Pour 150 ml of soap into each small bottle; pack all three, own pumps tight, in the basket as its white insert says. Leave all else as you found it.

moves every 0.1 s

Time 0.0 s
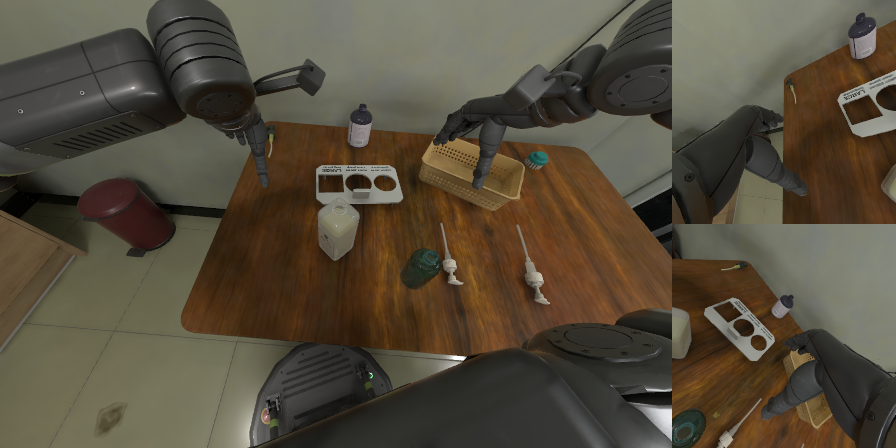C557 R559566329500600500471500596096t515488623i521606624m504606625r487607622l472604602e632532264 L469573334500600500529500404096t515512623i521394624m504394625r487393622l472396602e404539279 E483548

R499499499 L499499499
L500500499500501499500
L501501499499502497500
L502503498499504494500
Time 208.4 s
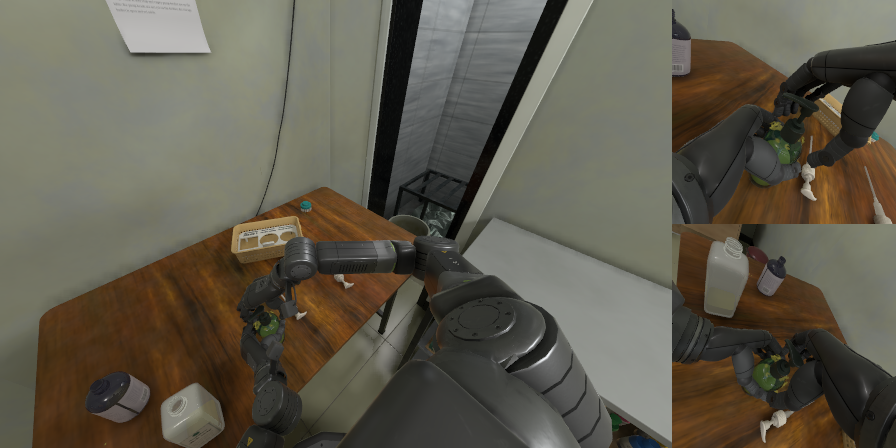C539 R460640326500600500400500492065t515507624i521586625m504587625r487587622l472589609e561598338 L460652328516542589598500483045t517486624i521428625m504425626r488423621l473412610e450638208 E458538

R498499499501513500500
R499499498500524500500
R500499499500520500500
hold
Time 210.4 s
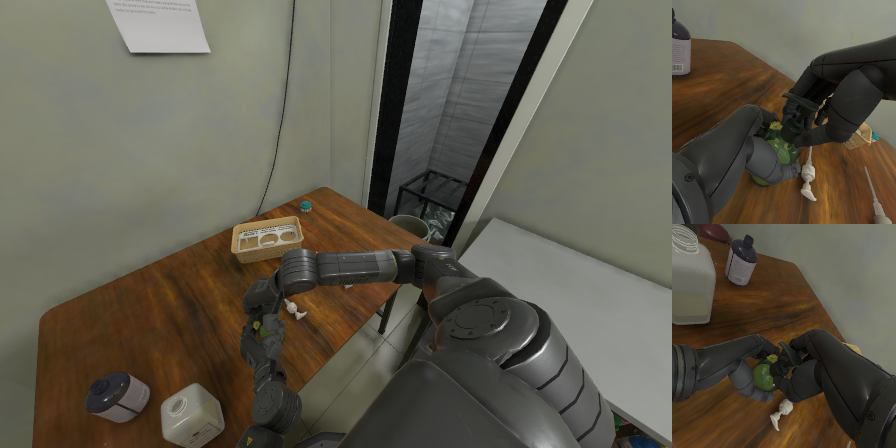C539 R460640325500600500404500527017t514532623i522567626m504562625r487558622l473560610e560602335 L460652328516542589598500483044t517486624i521428625m505424626r488422621l473412610e450638208 E458538

R499500498500539499500t506540478i498467486m500486494
R498500498500545499500t508538480i497472488m500487494
R498500499501546499500t510532485i496476490m500489495
R498500499501543500500t508522492i495483494m501493497
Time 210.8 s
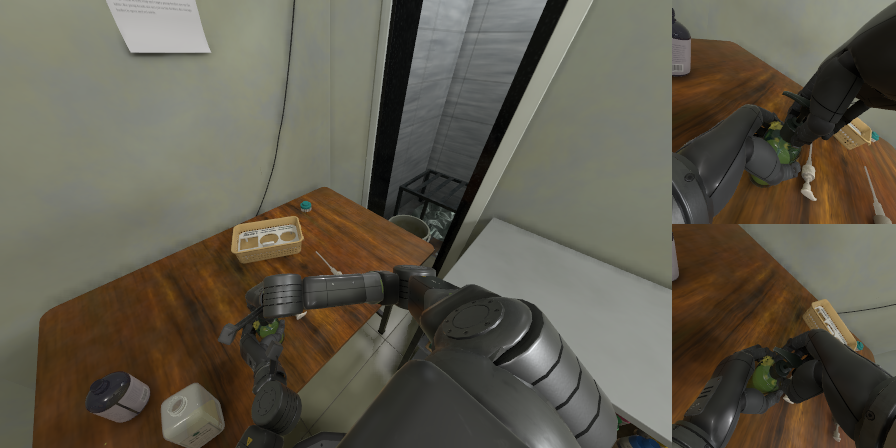C539 R460640325500600500436500576015t509532622i524565626m503560624r487557622l473559610e550612329 L460652328516542589598500482044t517485624i521427625m504424626r488422621l473412610e450638208 E458538

R499500499501528500500t504507499i497495499m500499500
Rt501500500i501500500m501502501r500501500l500501500
R499500500500502499500t500499500i501501500m501503501r500502500l500502500
Rt501499499i500502500m500503500r500503500l500503500
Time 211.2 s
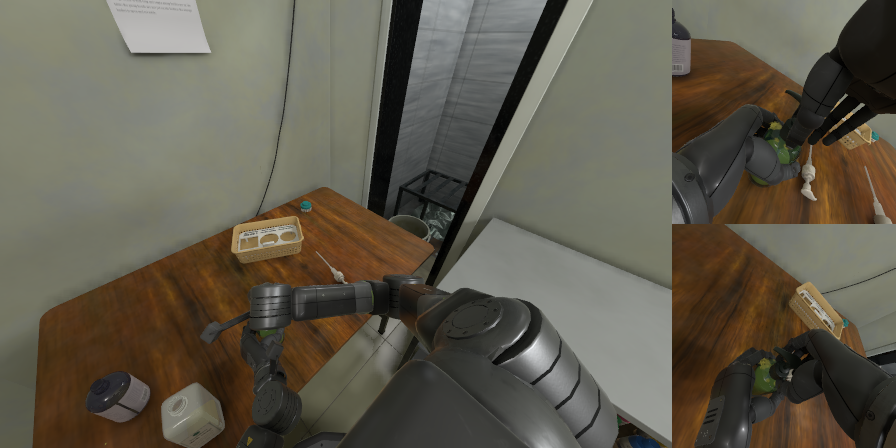C539 R460640325500600500449500586021t509529623i524567626m504563625r487558622l473561610e544616326 L460652328516542589598500482044t516485624i521428625m505424626r488422621l473412610e450638208 E458538

Rt501499499i500502500m500503500r500503500l500503500
R499499499t502495500i500505500m500506500r500507500l500507500
Rt504489501i499509499m500511500r500515500l500511500
Rt505483501i498513499m500515500r500514500l500514500
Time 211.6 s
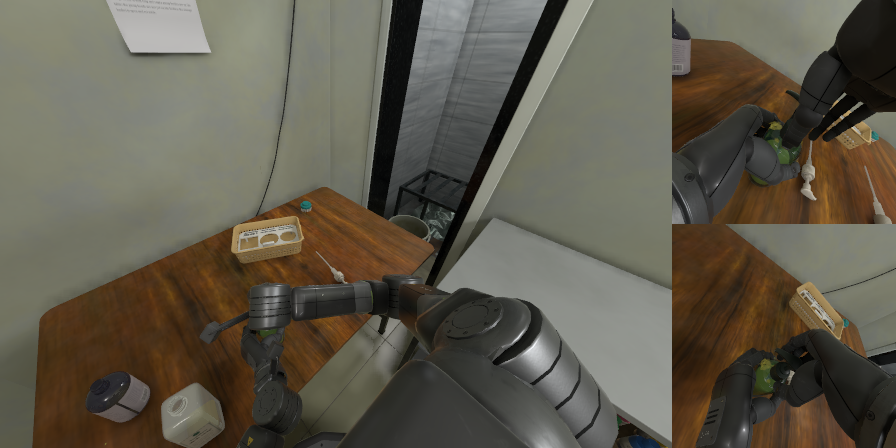C539 R460640325500600500449500586036t512521623i523574625m504572625r487570622l473570610e544616326 L460652328516542589598500482044t516485624i521428625m505424626r488422621l473412610e451638208 E458538

Rt503483501i498516499m500518500r500516500l499520500
Ri498511500r500515500l500517499
hold
Rt501497500
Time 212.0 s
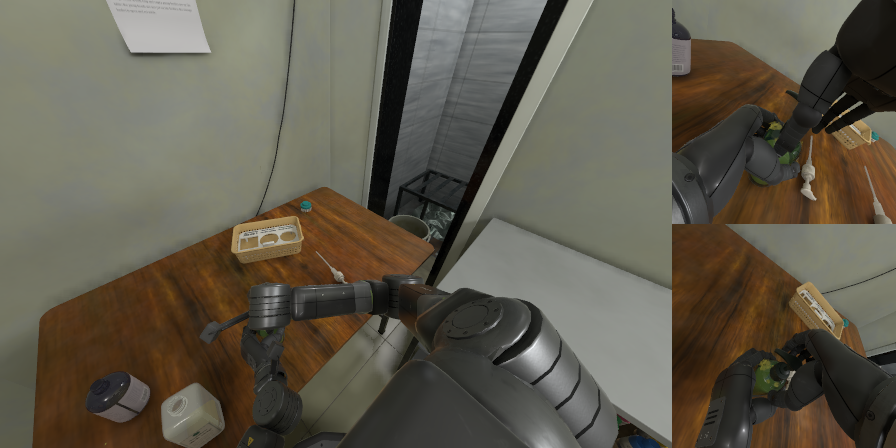C539 R460640325500600500449500586063t514509624i521587625m504587625r487586622l473589609e544616326 L460652328516542589598500483044t516485624i521428625m505424626r488422621l473412610e451638208 E458538

hold
Rt501497500
hold
R499500499500498500500t501496501
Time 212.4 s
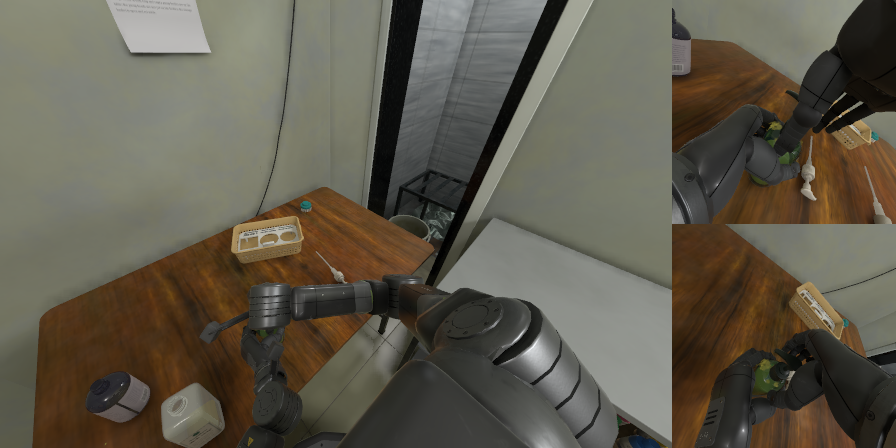C539 R460640325500600500449500586064t515508624i521587625m504587625r487587622l473589609e544616326 L460652328516542590598501483044t516485624i521428625m505424626r488422621l473412610e451638208 E458538

R500500500500485500500e514490510
R500500500500470500500
R501500500500457500500t500496500
R500499501500450500500
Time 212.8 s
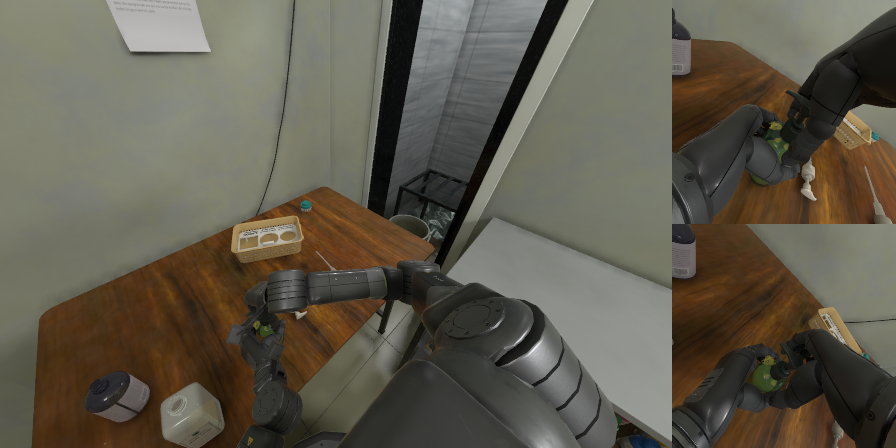C539 R460640325501600500417500556067t516505625i521587625m504587625r487587622l473589609e552610331 L460651328516542589598501483044t516486624i521428625m505425626r488422621l473412610e451638208 E458538

R499498501500447500500t499499499
R498498501499447500500t499501499
R498498501499448501500t499502500
R498498502499449501500 Lt501472494r500504500
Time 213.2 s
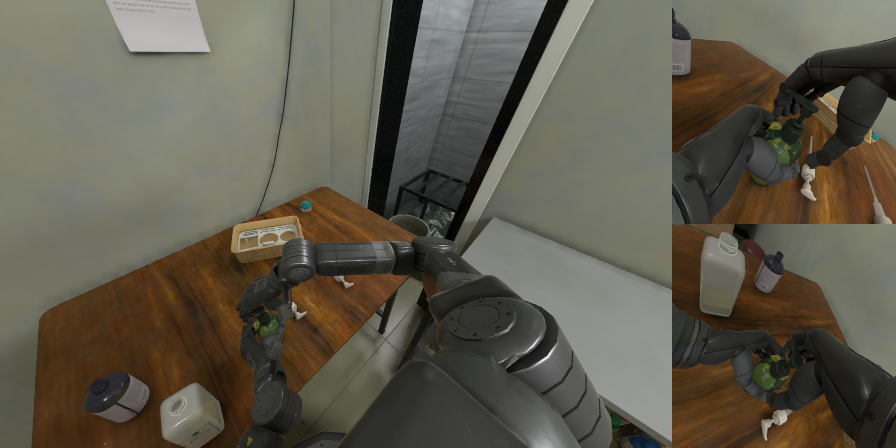C539 R460640325501600501401501487066t515506624i520587625m504587625r487587622l473589609e560598338 L460651328516542589598500483044t516486624i521428625m505425626r488422621l473412610e450638207 E458538

R498499501499449501500
R498500499499448500500t500501500
R499500498499447500500
R498500499499446500500i501500500m500498500r500498500l500496500
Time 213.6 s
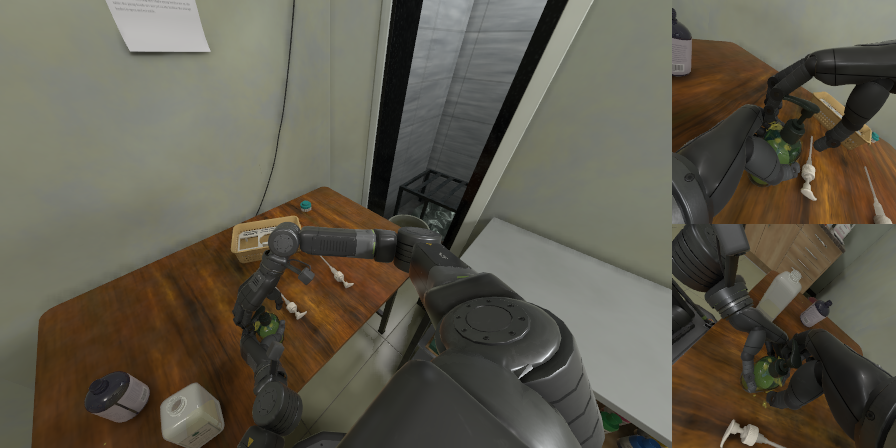C539 R459639326500600500433500426064t515507625i521587625m504586625r487587622l473589609e551594341 L460651328515542590599501483044t516486624i521428625m505425626r487422622l473412610e451638207 E458538

R498500499500446500500t500506500m500493501r500492500l500491500
R498500499500446500500t500511500m500489501r500488500l500489500
R499500499500451500500t500511500m500495501r500494500l500495500
R499500499500457500500t500503500m500495500r500496500l500496500
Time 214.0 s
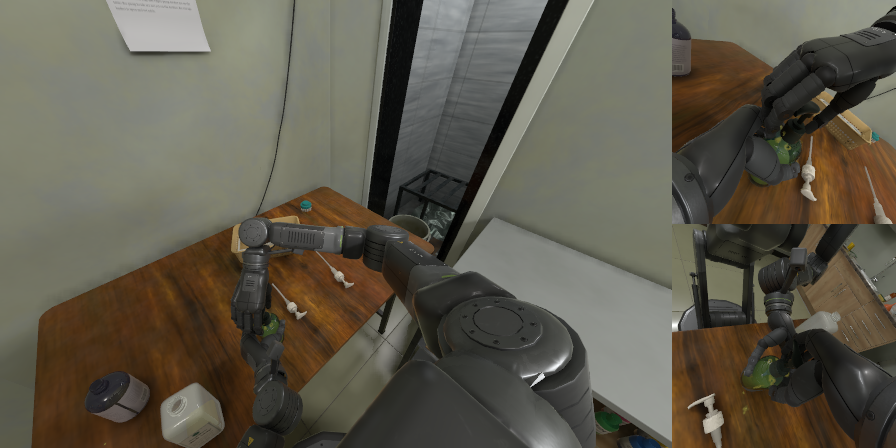C539 R459639326500600499497499400050t515517625i521587625m504576626r487576622l473579609e533593342 L460651328515542590599501483044t516486624i521428625m505425626r487422622l473412610e451638207 E458538

R500500499501470500500t500503500r500499500
R499500499501484500500t500503499i500496500m500498499
R499499500500494500500t502523495i500486500m500494498
R500499500500498500500t504542484i500475497m501488496 Lt502472494m500509497
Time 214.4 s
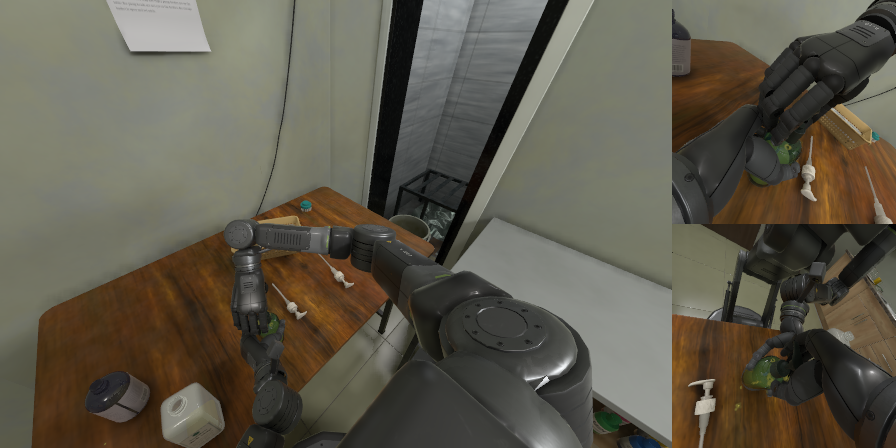C539 R459640326500600499519499402031t516529622i521578625m504572624r487575622l473577609e526592341 L460651328515542589598501483044t516486624i521428625m505425626r487422622l473412610e451638208 E458538

Rt506547476i500471494m501486495
Rt499484504i500500501m500505502
Rt500477505m500509503
Rt501474504m500510503
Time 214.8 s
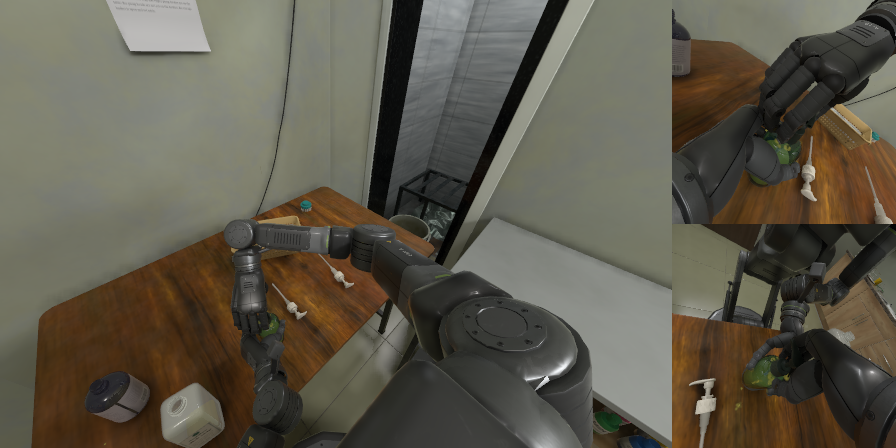C539 R459639326500600500519500402038t515521625i521574626m504574625r487575622l473577609e526592341 L460651328515542589598501483044t516486624i521429625m505425625r487422622l473412610e451638208 E458538

Rt500488501i500501500m500504501
Rt500501500m500499500
hold
Rt500505499 Lt503472494i499516496
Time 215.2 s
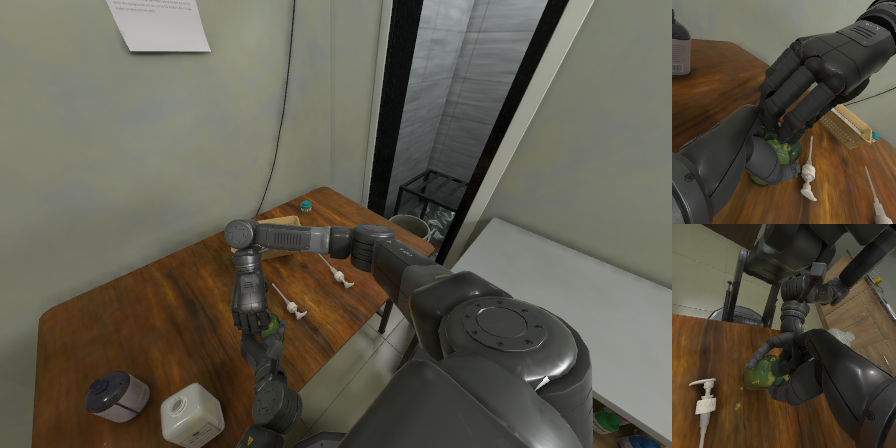C539 R459640326500600500519500402042t515517625i521574626m504575626r487575622l473577609e526592341 L460651328516542589598501483044t516486624i521429625m505425625r487422622l473412610e451638208 E458538

hold
hold
hold
hold
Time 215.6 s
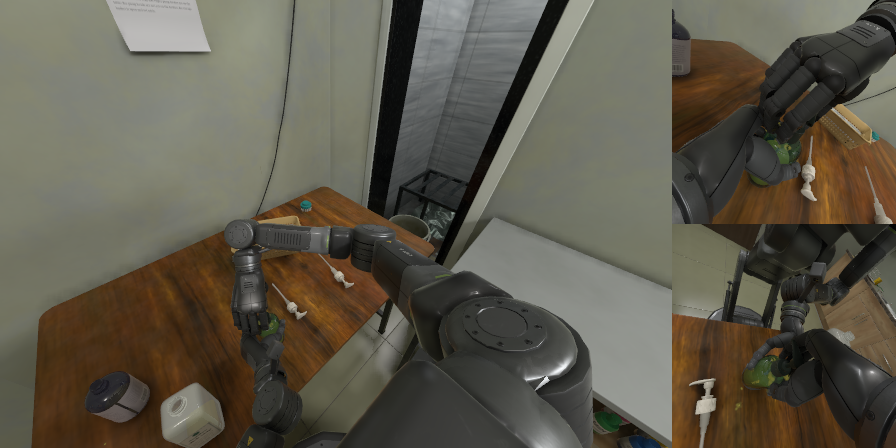C539 R459640326500600500519500402040t515519624i521575626m504574626r487575622l473577609e526592341 L460651328516542589598501483044t517486624i521429625m505425625r487423622l473412610e451638208 E458538

hold
hold
Ri501500500
hold
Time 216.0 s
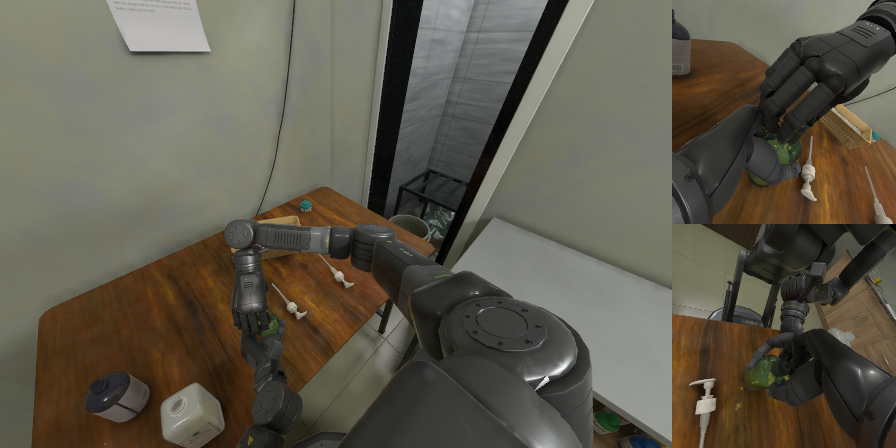C539 R459640326500600500519500402040t515520624i521575626m504574626r487575622l473577609e526592341 L460651328516542589598501483044t517486624i521429625m505425625r487423622l473412610e451638208 E458538

hold
Rt500494501i500505500m500505500r500505500l500505500
Rt500489501i500513500m500511500r500511500l500511500
Rt500485500i500519499m500515499r500515500l500512500
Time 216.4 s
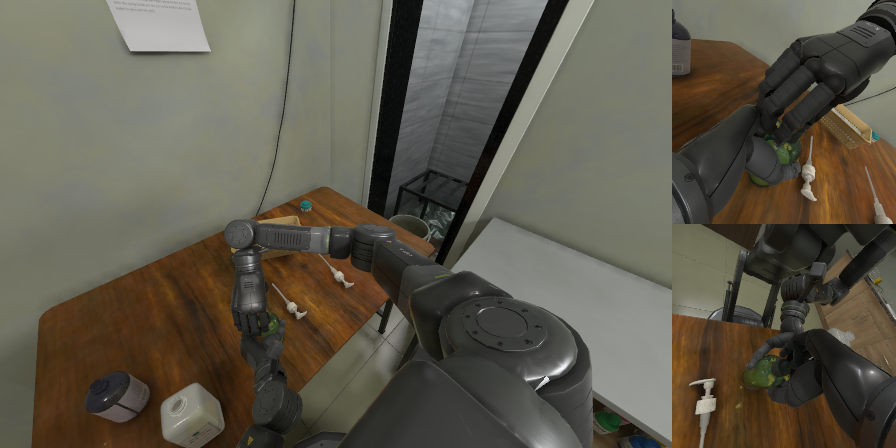C539 R459640326500600500519500402055t515512625i522583626m504582626r487582622l472585609e526592341 L460651328516542589598501483044t517486624i521429625m504425625r487423622l473412610e451638208 E458538

Ri500513499
Ri499504500r500510500 Lr501504499
Rm500502500r500509499l500503499
Rr500510499
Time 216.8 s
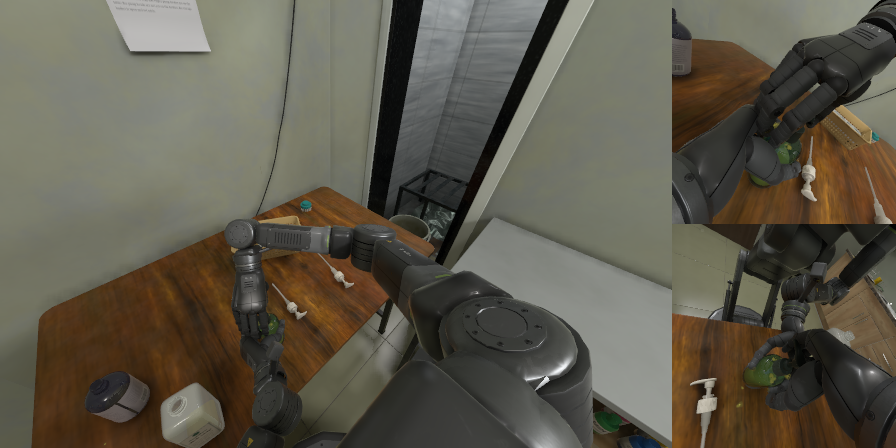C539 R459640326500600500518500402072t515504624i521591625m504590625r488587622l472591609e526592341 L460651328515542590599500483043t518486624i521429625m504426625r488423621l473412610e451638207 E458538

Ri500499500
Rr499510499
R500498496i500499500
R500498495500505499500r499510499
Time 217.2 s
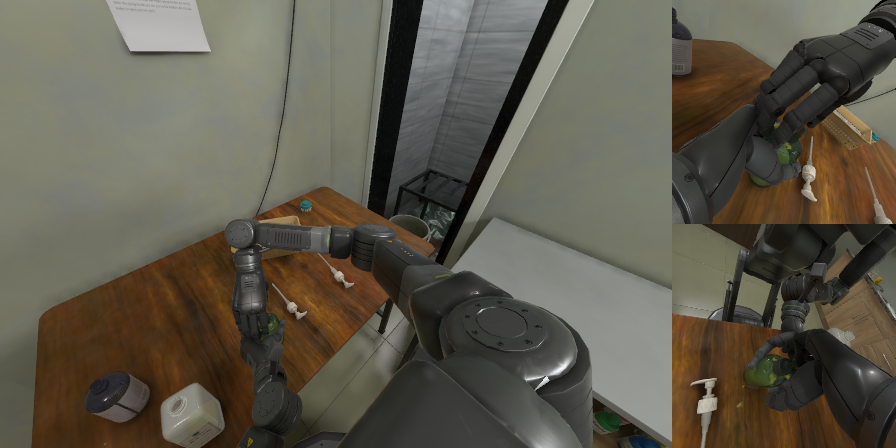C539 R459639326500600500518500402072t515503624i521590625m504590625r488588621l472592608e526592341 L460651328515541590599500483043t518486624i521429625m504426625r488423621l473412610e451638207 E458538

R500498495500517499500r499510499e515500502 Lt500472494
R500499497500527500500r498511499 Lt500470494i499518496m500510498r500503500
R500499497500532501500
R499499497500528501500
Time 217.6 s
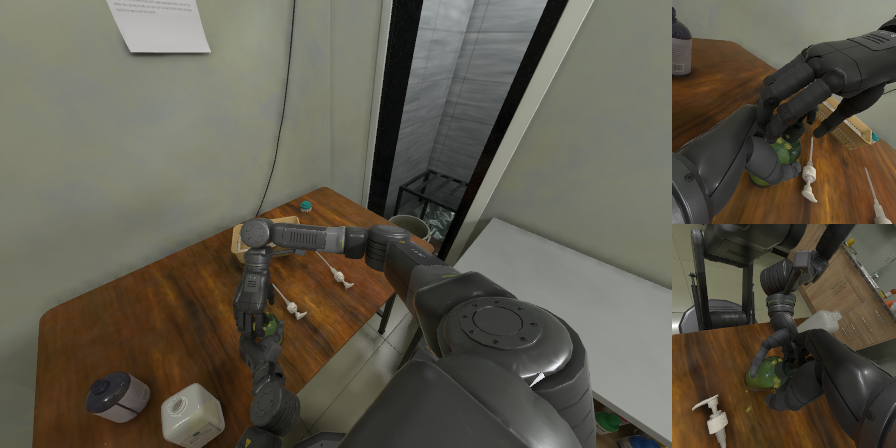C539 R460640326500600500482500402072t515503624i521590625m504590625r490592621l472592608e534593342 L459652328516541590598500483043t518485624i521428626m504426626r488423622l473412610e450638207 E458538

R498499497500516500500
R496499498t500504500i500498500m500498500r496502501l500498501
Rt500509500i500493500m500492500r497492501l500493501
R496499499500501501500t500513500i500488500m500488500r497488501l500488501
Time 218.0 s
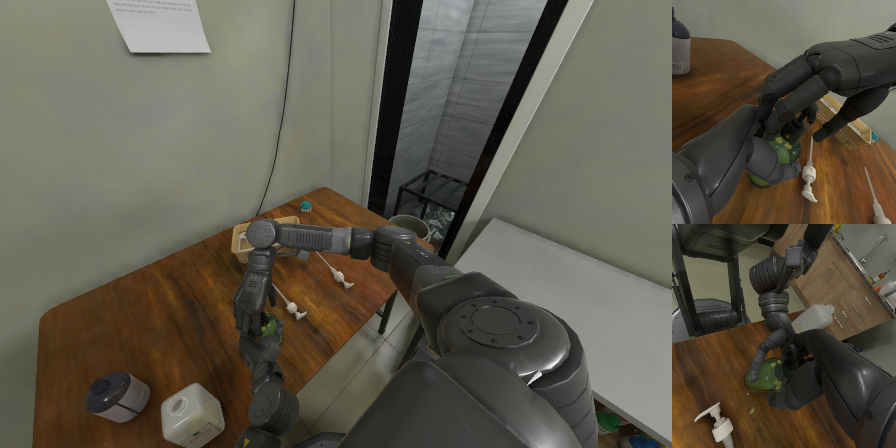C539 R460639325501600500475500403062t515509624i521586625m505586625r490589622l473587609e537594342 L459652328517541590598499482043t518485624i520428626m504426626r488423622l473412610e450638207 E458538

Rt500512500i500488500m499488500r497489500l500488500
Rt500511500i500488500m499488500r498489500l500489500
Rt500509500i500488500m500488500r499488500l500489500
Rt500509500i500488500m500488500r500488500l500488500
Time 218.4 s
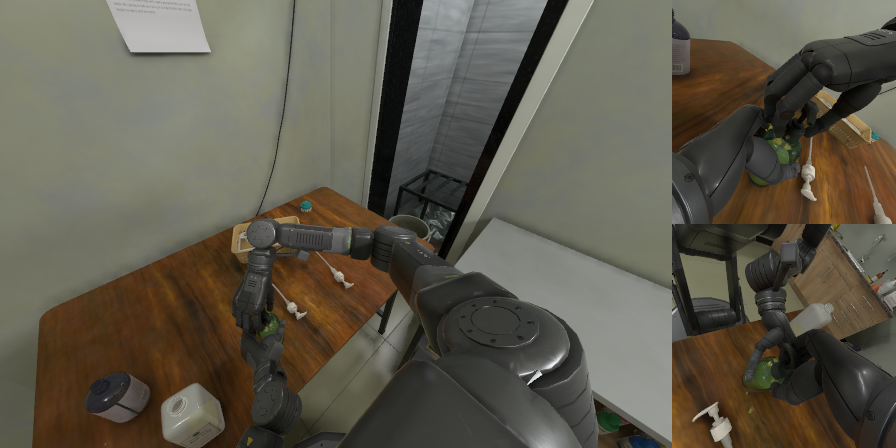C539 R459640325500600500474500403033t515522624i521570626m504570625r487574622l472572609e538594342 L460652328516542589598500482043t516485624i520429626m504426626r487423622l473412610e450638207 E458538

Rt500509500i500489500m500489500r500488500l500490500
R499499499t500509500i500500499m500495500l500495500
Rt500501500i500496499m500499500r500494500l500495500
Rt502522492i500484495m501495497r500494500
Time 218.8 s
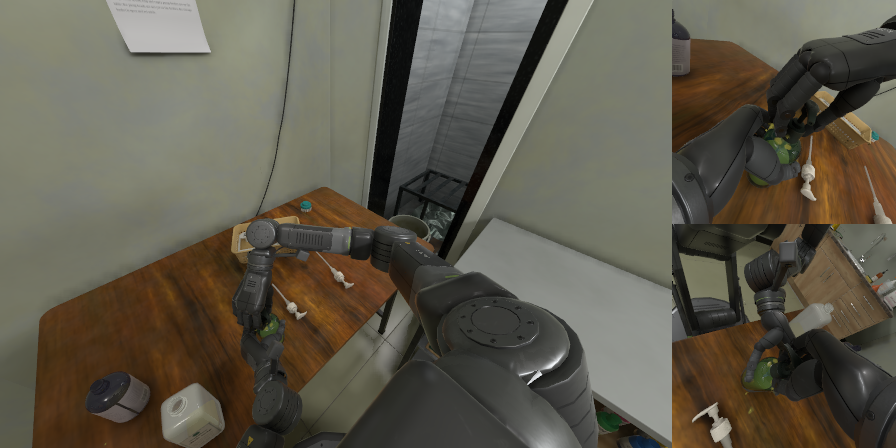C539 R459640325500600500474500403023t515528625i521567626m504564626r488563622l472563609e537594342 L460652328516542589598500482043t517485624i520428626m504426626r487423622l473412610e451638208 E458538

Rt505538481i499473490m501488494
R500499500500502500500t505538481
R500499499500513500500t505538481i498472489m500486494r500497500l500497500
R500499499500527500500
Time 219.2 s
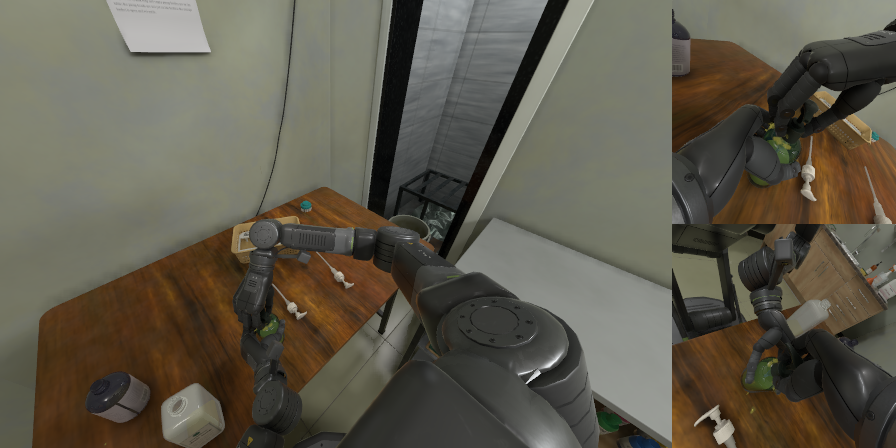C539 R459640325500600500463500407019t516531623i518567626m503564625r488559622l472560609e539594342 L460652328516542589598500483043t517485624i520428626m504426626r488423622l473412610e451638208 E458538

R501499499501540500500t504535482r500498500
R501500499501547500500t502533485i503472490m502488496
R501499499500550500500t500529487i504473491m502490496e538497497 Lt502471493r500504499
R500500498500550500500t499529487m502489496
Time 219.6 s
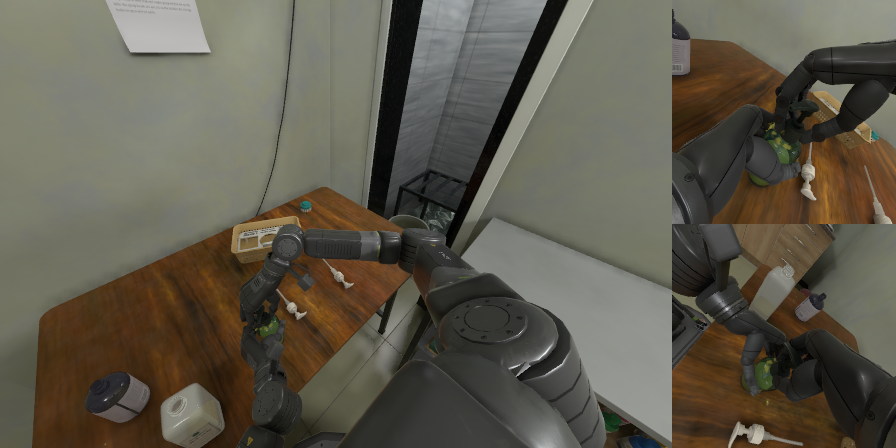C539 R460640325500600500415501448018t515532623i524566626m504563625r488557622l472559609e553595341 L460652328516542589598500482043t517485624i520428626m504426626r487423621l473412610e450638208 E458538

R500500498500550500500i497476491
R500500498500550500500t505528488i495478492
R500500499500551500500t508526490i495480493
R500500499500551500500t508522492i497482494m500489496
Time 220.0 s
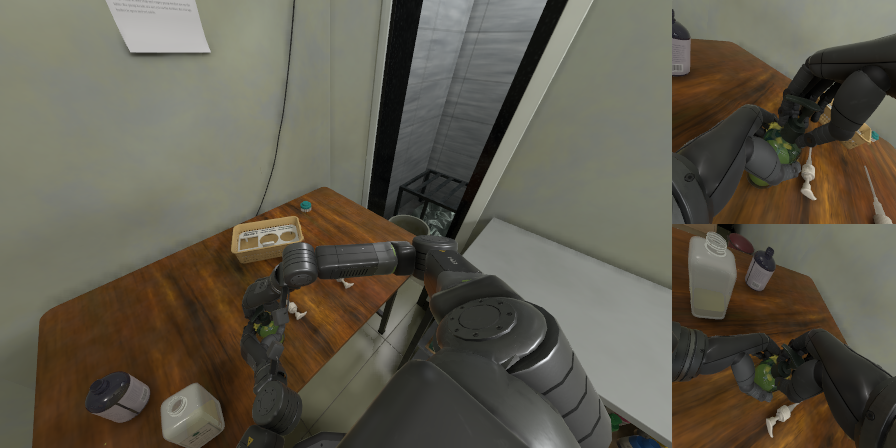C539 R460640325500600500401500514019t512531623i522566626m504564626r488557622l472559609e560597338 L460652328516542589598501482043t517486624i520429626m504426626r487423621l473412610e450638208 E458538

R499500499500551500500t507520493i498482494m501490496
R499500499500551500500t505519494i498483494m501491496
R499500499501549500500t504518494m501492496
R499500499501545499500t503515496i499486496m500494498
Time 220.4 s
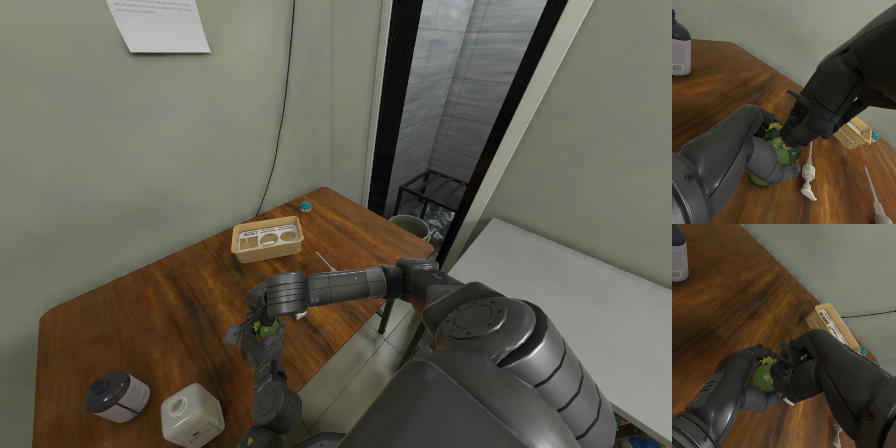C539 R460640324499600500432500573019t515530624i521566626m504562625r488557622l472559609e552609332 L460652328516542589598501483043t517486624i520429626m504426626r487423621l473412610e450638207 E458538

R499500499500531499500t501506499i500495499m500498500
Rt499500500i501500500m500501501
Rt499500499i500501500m500502500r500502500l500502500
Rt500499500i500502500m500502500r500503500l500503500
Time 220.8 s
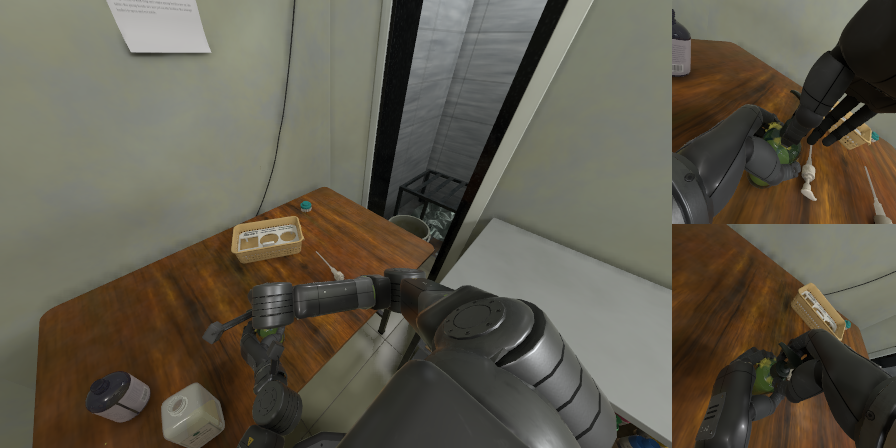C539 R460640324500600499447500585023t515528624i523568627m503564626r488558622l472560609e545614329 L460652328516542589598501483043t517486624i520429626m504426626r487423621l473412610e451638208 E458538

R499500499t500498500i499502500m500503500r500503500l500503500
Rt500495500i499505499m501506500r500506500l500506500
Rt500490500i499509498m501511499r500515500l499515500
Rt500486501i499512499m500514500r500520500l500518500
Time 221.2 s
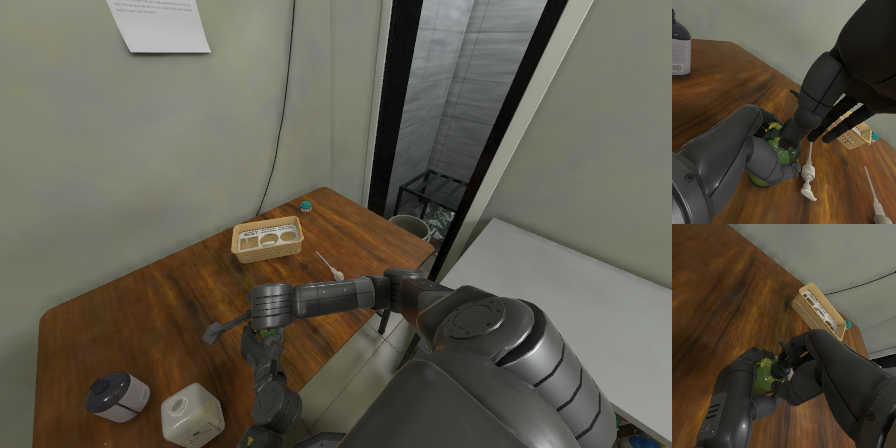C539 R460640324500600499447501585037t515521624i522575625m504573625r488569622l471571610e545614328 L460652328516542589598500483043t518485624i520429626m504426626r487423621l473412610e451638208 E458538

Rt500484501i499514500m500516500r500516500l499521500
Rt500484500i500513500m500515500r500517500l501517499
Ri500509500r500512500l501511498
Rt501490500
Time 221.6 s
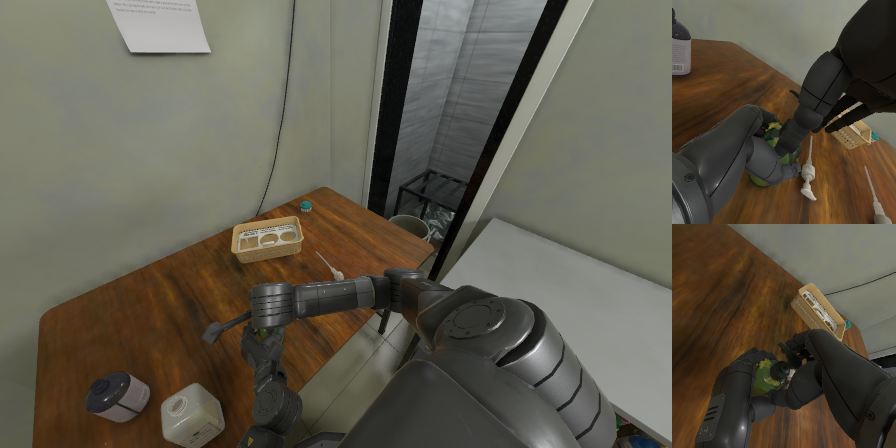C539 R460640325500600499447500585065t514509624i521590626m504589625r488589622l472591608e545614328 L460652328516542590598501483043t518485624i520429626m504426626r487423621l473412610e451638208 E458538

Rt501490500
Rt501490499
Rt501489499
R500500498500498500500
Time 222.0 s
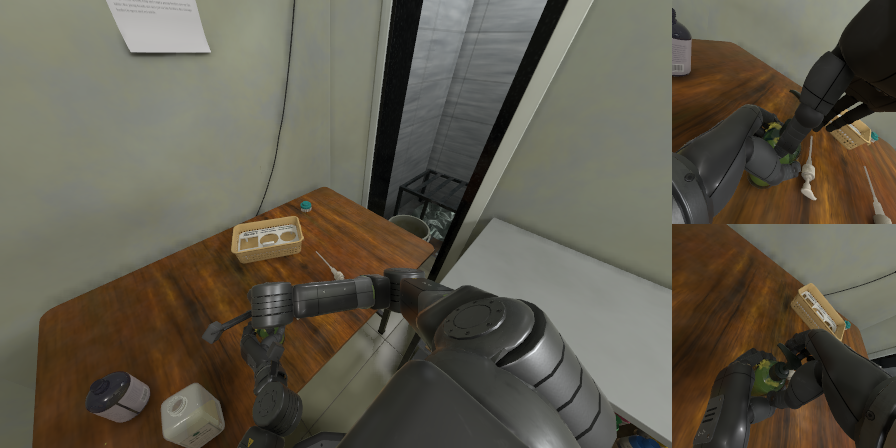C539 R460640325500600500447500585068t515507625i521590626m504590625r488591622l472592608e545614329 L460652328516542590598501483043t518485624i520429626m504426626r487423621l473412610e451638207 E458538

R500500498500486500500t501488499
R500500498500471499500
R501500499500457499500t500488498
R501500499500450500500
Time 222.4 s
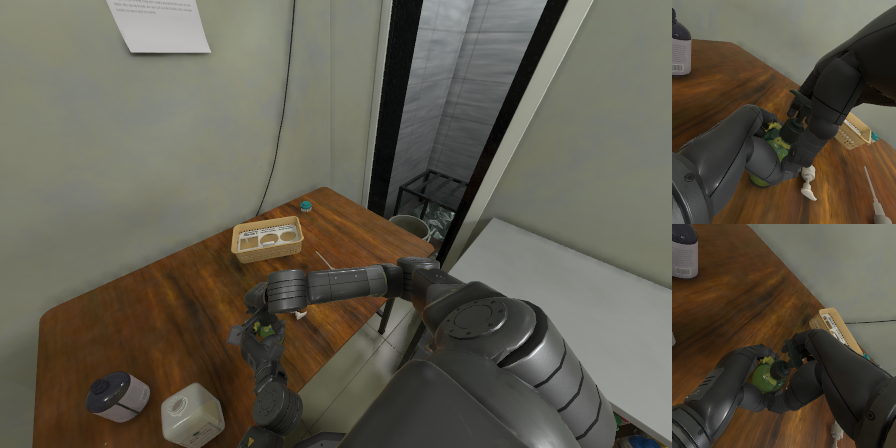C539 R460640325501600500417501555078t516497624i521590626m504590625r488591622l472592608e552609332 L460652328515542590598501483043t518485624i520429626m504426626r487423621l473412610e451638208 E458538

R500499500499446501500t499497499
R499499501499446501500t499505501
R498498501499448501500t499507501e506466518
R498498501499449501500t500506501i500499500
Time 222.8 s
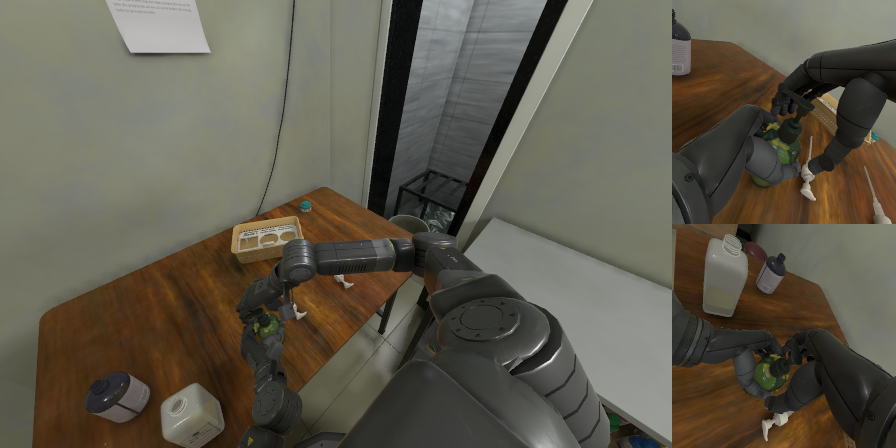C539 R460640325501600500401501486075t515501624i520592625m504590625r488591622l472592608e560596339 L460652328515542590598501483042t518485624i520429626m504426626r487423621l473412610e450638208 E458538

R498498501499450501500
R499500499499449500500t500502500
R499501497500448500500i502495500
R501502496500446499500i504495501m500499500l500498501
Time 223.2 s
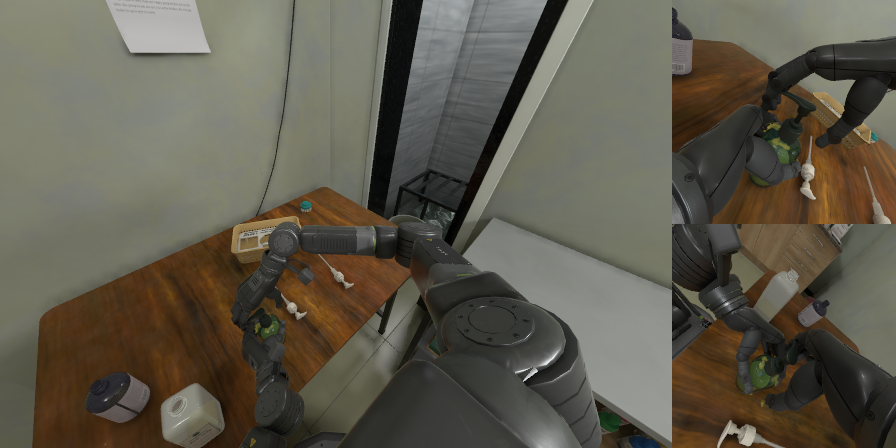C539 R458639326498600501432500427076t515503624i515597624m503591625r488591622l472592608e551592343 L461652328515541590599501483042t518485624i521430626m504426626r487423621l473412610e451638207 E458538

R502503496499444498500t500506500i506496501m500493500r500495500l500490501
R504504495500442497500t500512500m501488500r500489500l500485501
R506506494500445497500t500513500m502488500r500489500 Lt500471494r500503500
R501502497501451499500t500511500i503499501m501490500r500489500l500497500
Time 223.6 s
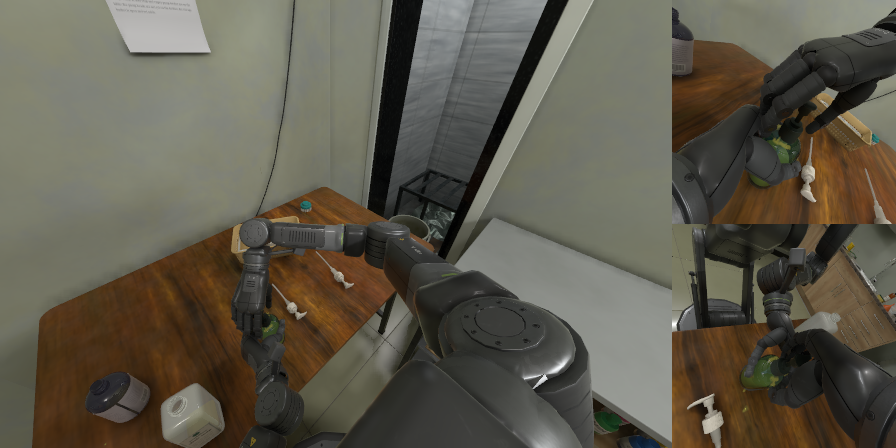C539 R459640325499600499498499400056t515515624i521593625m504579625r487578622l472578609e534592343 L460652328514541590599501484042t518485624i520430626m504427626r487423621l473412610e451638207 E458538

R500500498501464498500t501514499i500487501m501497500r500501500l500504500
R499500498501479499500t500499500i500495500m500498500r500498500l500499500
R500500499501490499500t500499500i501493500m500498500
Ri500492499
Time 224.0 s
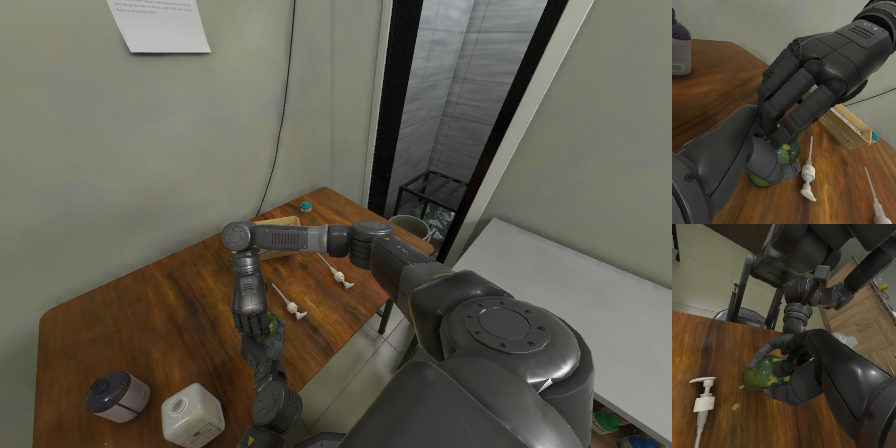C539 R459640325500600500525500403046t515519624i521585625m504575625r487575622l472577609e525590342 L460652328515542590599500483042t518485624i520430626m504427626r487423621l473412610e451638208 E458538

Rt500505500i500496500m500499500r500501500l501500500
R499499499500500500500t502530491i500486498m500492498r500499500l501500500
Rt499500500i500498500m500500501r500499500l500499500
Rt499492501i500496500r500499500l500499500
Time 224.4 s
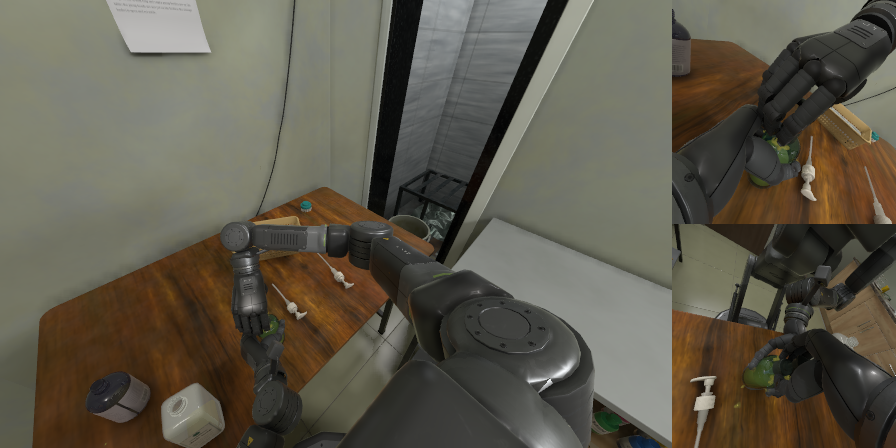C539 R459640325500600500526500403028t515530622i521575625m504572625r488574622l473577609e524590342 L460652328516542589598500483041t517485624i520430625m504427626r487423621l473412610e451638208 E458538

Rt499483503
Rt500493502m500501500
Rt500498500
Rt500501500
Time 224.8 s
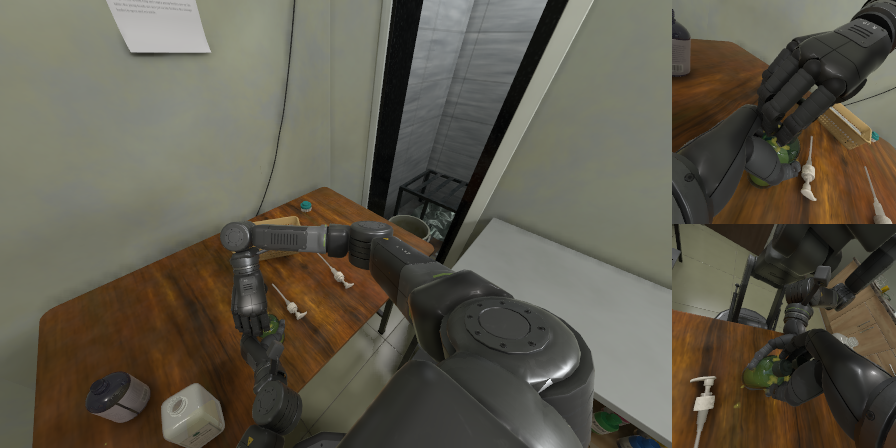C539 R459640325500600500526500403041t515519624i521574625m504574626r488574622l473577609e524590342 L460652328516542589598500483041t517485624i520430625m504427626r487423621l473412610e451638208 E458538

hold
hold
hold
hold
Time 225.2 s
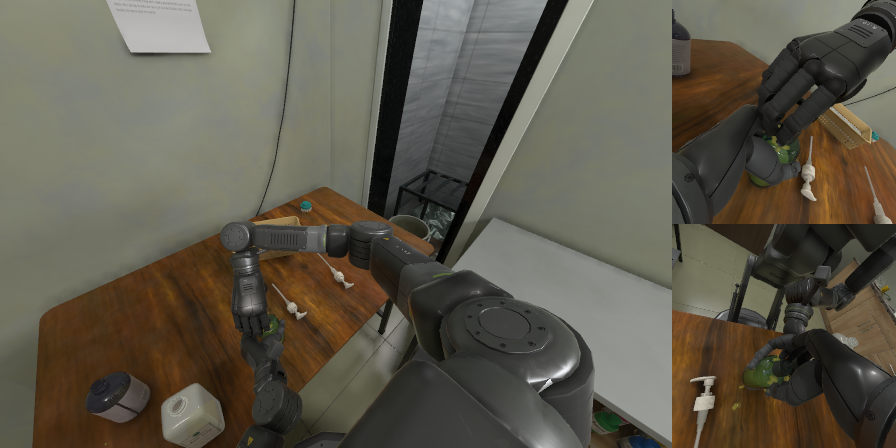C539 R459640325500600500526500403040t515519624i521574625m504574626r488574622l473577609e524590342 L460652328516542589598500483041t517485624i520430625m504427626r487423621l473412610e451638208 E458538

hold
hold
R499499497500498500500t500505500i500496501m500494500r500495500l500495500 Lt499471494i500516496r501504500
R499498495500496500500t500511500i500491501m500489500r500489500l500490500
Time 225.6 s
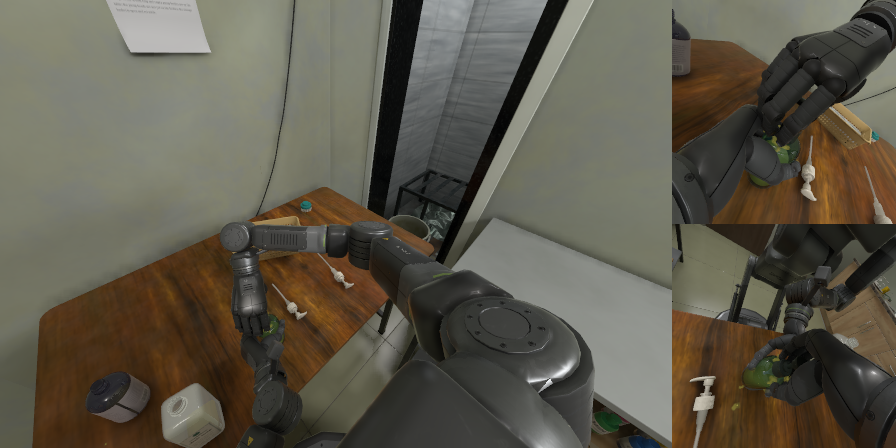C539 R459640325500600500527500404035t515522624i521572626m504571626r488572622l473574609e524590342 L460652328516542589598500483041t517485624i521430626m504427626r487423622l473412610e451638208 E458538

Rt500512500i500488500m500488500r500488500l500488500
Rt501506499i500495499m500498499r500494500l500494500
Rt502521492i499488495m500496497l500498500
Rt505541478i499478490m501491494
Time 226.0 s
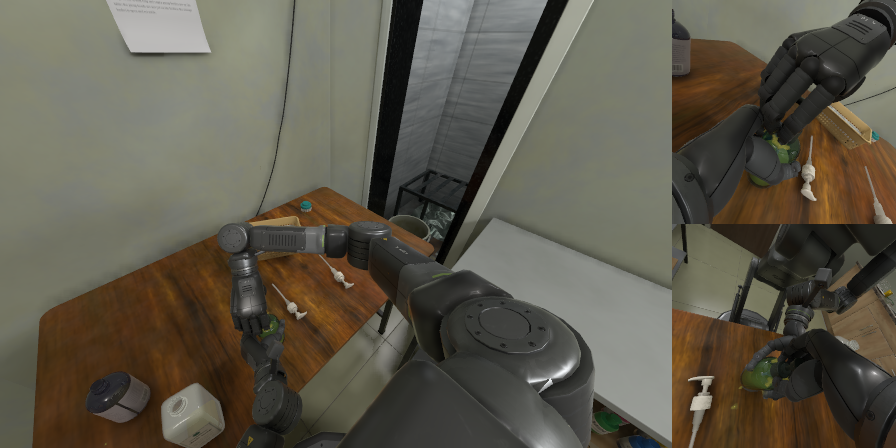C539 R459640324500600500529500404020t515531623i521568625m504565625r487563622l473565609e523590342 L460652328516542589598500483041t517485624i521430626m504427626r488423622l473412610e451638208 E458538

Rt508550467i499469486m501486494
R500499498500503500500t508547469i499468486m501485494
R500499498500516500500t508548468i499465484m501481492r500497500l500497500e514500504
R500499499500532500500t508547469i498464484
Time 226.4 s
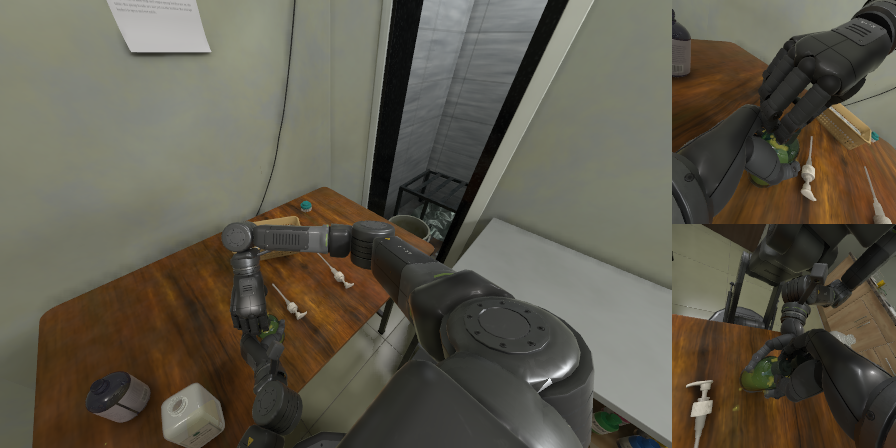C539 R459640324500600500515500401018t515534622i521569625m504566625r487562622l473564609e525590342 L460651328516542589598501482041t517484624i521431625m504427626r488423622l473412610e451638208 E458538

R501499500500546500500
R501499500500553500500t508546470i498465484
R501499499500554500500t509544472i496467485m500482492
R501499499500549500500t507533484i497476492m500487495e545499499
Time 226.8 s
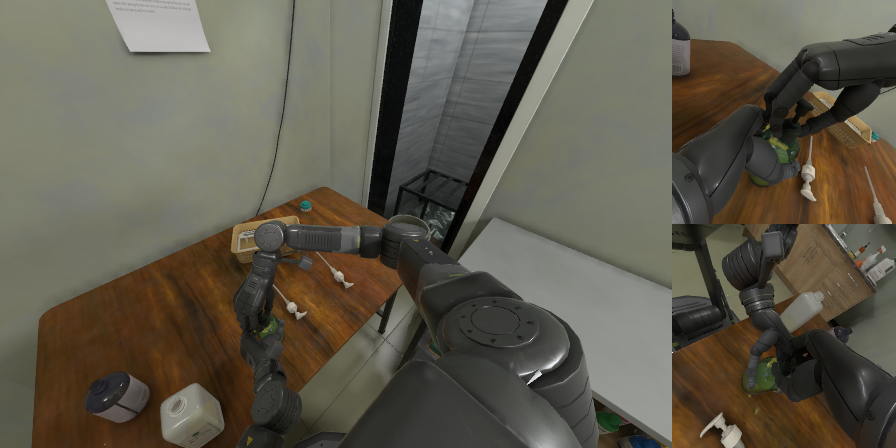C539 R459640324501600500447501415017t513534622i523568625m503565625r487561622l473562609e543592343 L460651328516542589598500482040t517484624i521430625m504427626r488423622l473412610e450638207 E458538

R500499498500532501500t502512496i499491498m501495499
Rt500499500i501500500m501501500r500501500l500501500
Rt500499500i500501500m501501500r500502500l500502500
Rt501499500i500502500m500502500r500503500l500503500
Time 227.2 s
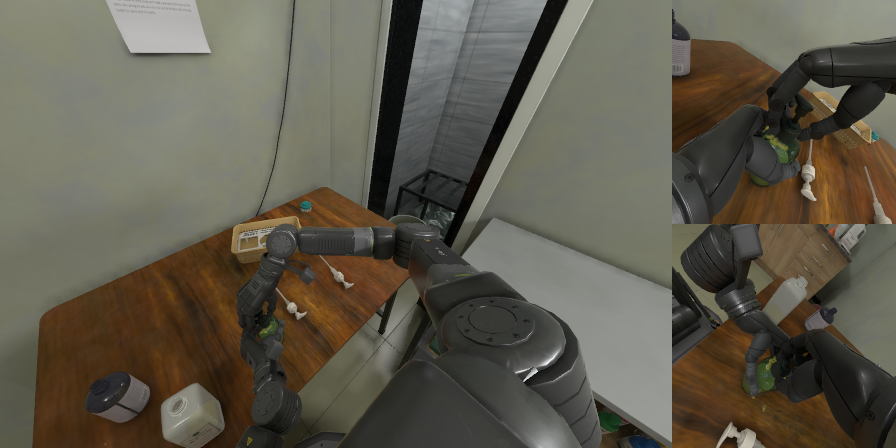C539 R459640324500600500432500427022t512531623i524569626m504567625r487562622l473564609e550592343 L460652328516542589598500482040t517484624i521430625m504427626r488423622l473412610e450638208 E458538

Rt501499500i500502500m500502500r500503500l500503500
Rt501494500i500505500m500506500r500507500l500507500
Rt502487501i498508500m500508500r500512500l500512500
Ri498506499m500505500r500510500l500510500
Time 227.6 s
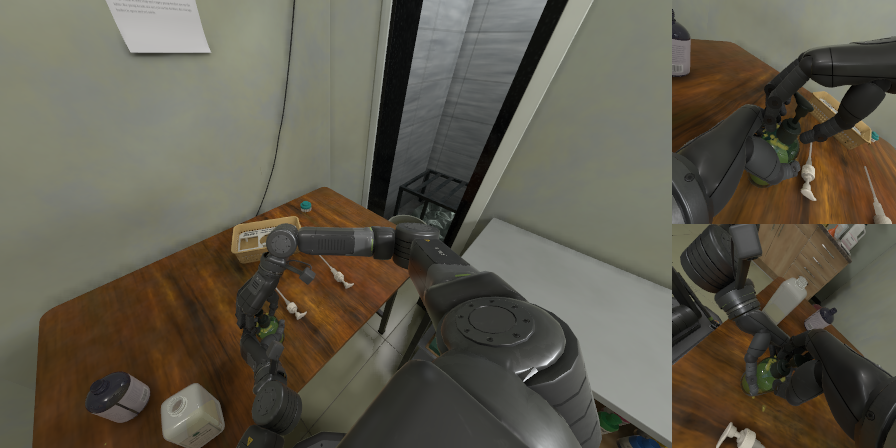C539 R459640324500600500432500427037t514523623i523576626m504574626r487572622l472574609e550592343 L460652328516542589598501482040t517484624i521431625m504427626r488423622l473412610e450638208 E458538

Rt501494501i498501499
R499499500500499499500i499497500
R499499500500492499500 Lt500472494r500505499
R499499499500484500500i499499500
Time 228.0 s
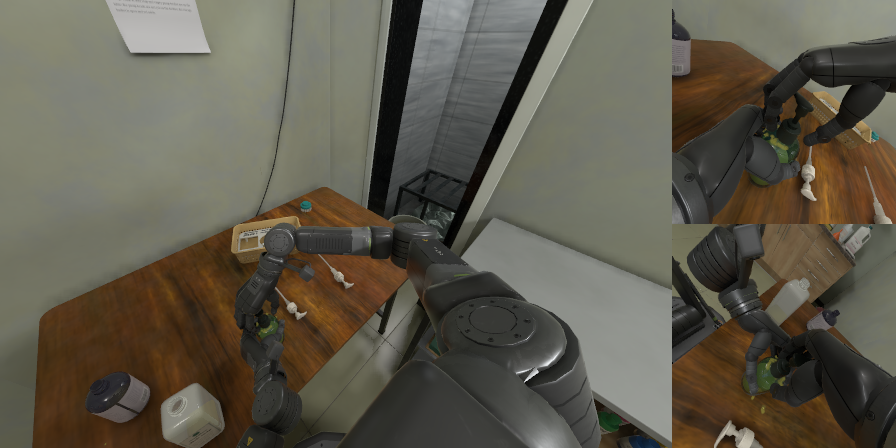C539 R459640324500600500437500422040t515519624i522574626m504575625r487575622l472577609e549592343 L460652328516542589598501483040t517484624i521431625m504427626r488423622l473412610e450638208 E458538

R498499499500480500500
R499499499500481500500
R499499499500487500500
R500500499500493500500
